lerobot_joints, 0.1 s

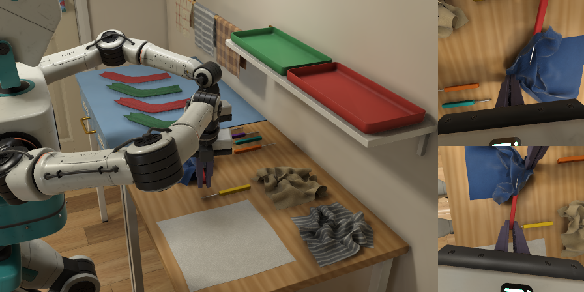R joints 112 42 -109 101 -70 69 -20, 482 -135 828, 7 25 -97, 96 -27 0, 10. L joints 103 4 -110 58 -68 82 -41, 561 33 794, 0 0 -100, -100 0 0, 2. Torso joints 198. Base. Camera 96 -1138 1554, 34 80 -50, 92 -39 0
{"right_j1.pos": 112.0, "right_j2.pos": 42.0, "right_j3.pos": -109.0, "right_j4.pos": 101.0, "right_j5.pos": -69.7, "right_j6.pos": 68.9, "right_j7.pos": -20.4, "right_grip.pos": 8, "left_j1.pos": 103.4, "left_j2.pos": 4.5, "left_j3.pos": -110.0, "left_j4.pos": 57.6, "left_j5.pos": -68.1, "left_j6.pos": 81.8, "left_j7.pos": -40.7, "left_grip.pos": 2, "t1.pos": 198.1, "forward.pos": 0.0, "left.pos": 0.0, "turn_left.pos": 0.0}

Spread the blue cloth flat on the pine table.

{"right_j1.pos": 112.0, "right_j2.pos": 41.9, "right_j3.pos": -109.0, "right_j4.pos": 100.8, "right_j5.pos": -69.6, "right_j6.pos": 69.0, "right_j7.pos": -20.5, "right_grip.pos": 0, "left_j1.pos": 103.2, "left_j2.pos": 4.9, "left_j3.pos": -110.2, "left_j4.pos": 58.5, "left_j5.pos": -68.5, "left_j6.pos": 80.9, "left_j7.pos": -40.2, "left_grip.pos": 2, "t1.pos": 197.9, "forward.pos": -0.1, "left.pos": 0.0, "turn_left.pos": 0.0}
